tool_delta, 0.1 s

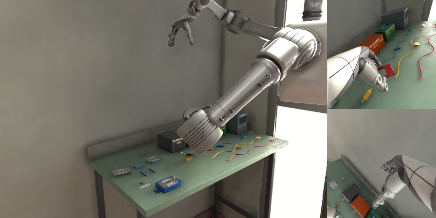R 88 -42 1257, 0 100 0, -82 0 58, 104, tips 9 -10 133, 25 112 135, 7 113 135, -11 113 131. L 190 462 1112, 28 96 3, 4 2 -100, 21, tips 15 -24 122, 17 -77 124, 7 -48 71, -11 -45 64. Camera 522, 0 23 97, 100 2 0

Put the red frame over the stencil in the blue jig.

R500500500500500500500 L483531472503501491485t500496499i500504499m500500500r500501500
